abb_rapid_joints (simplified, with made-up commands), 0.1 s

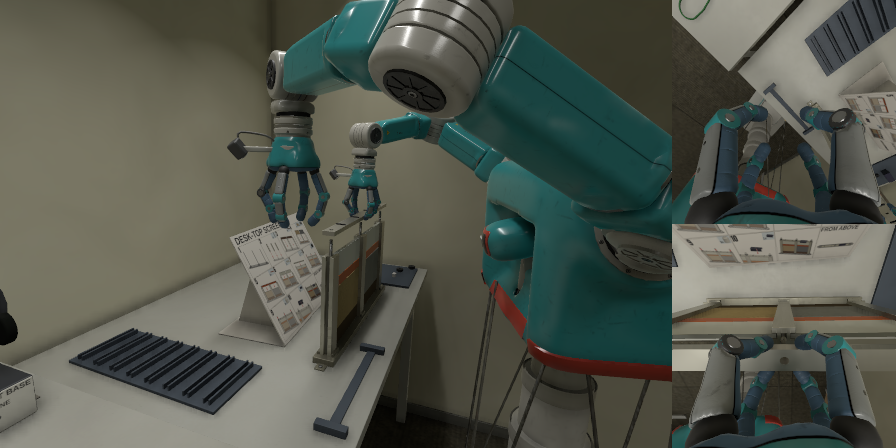R joints 117 74 -104 110 -65 78 18, 430 -279 309, 1 0 -100, -83 -56 -1, 35, tips 0 -24 122, 25 0 122, 0 24 122, -25 0 122. L joints 116 48 -91 81 -61 91 48, 499 152 372, 0 0 -100, 99 -11 0, 50, tips 0 32 123, 32 0 123, 0 -32 123, -32 0 123. Torso joints 398. Base. Camera 335 708 477, 16 -97 -19, -98 -17 3
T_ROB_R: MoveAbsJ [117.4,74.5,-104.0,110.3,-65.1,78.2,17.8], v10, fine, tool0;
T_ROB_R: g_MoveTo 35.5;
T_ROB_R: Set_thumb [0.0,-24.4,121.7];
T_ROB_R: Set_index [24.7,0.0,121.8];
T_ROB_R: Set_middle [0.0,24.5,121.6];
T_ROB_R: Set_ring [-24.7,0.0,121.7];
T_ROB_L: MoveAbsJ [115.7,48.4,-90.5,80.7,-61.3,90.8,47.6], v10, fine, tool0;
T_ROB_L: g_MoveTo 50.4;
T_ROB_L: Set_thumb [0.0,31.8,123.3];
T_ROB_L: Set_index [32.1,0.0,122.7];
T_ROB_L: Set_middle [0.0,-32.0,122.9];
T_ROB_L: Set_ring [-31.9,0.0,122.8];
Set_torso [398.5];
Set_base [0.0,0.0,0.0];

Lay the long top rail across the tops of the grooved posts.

T_ROB_R: MoveAbsJ [116.6,74.1,-104.2,110.4,-65.7,77.3,18.2], v50, fine, tool0;
T_ROB_R: g_MoveTo 20.5;
T_ROB_R: Set_thumb [0.0,-2.3,110.7];
T_ROB_R: Set_index [-7.3,-1.0,102.8];
T_ROB_R: Set_middle [0.0,-6.6,103.5];
T_ROB_R: Set_ring [7.2,-1.0,102.7];
T_ROB_L: g_MoveTo 50.0;
T_ROB_L: Set_thumb [0.0,31.4,123.2];
T_ROB_L: Set_index [32.1,0.0,122.6];
T_ROB_L: Set_middle [0.0,-32.1,122.8];
T_ROB_L: Set_ring [-31.6,0.0,122.8];
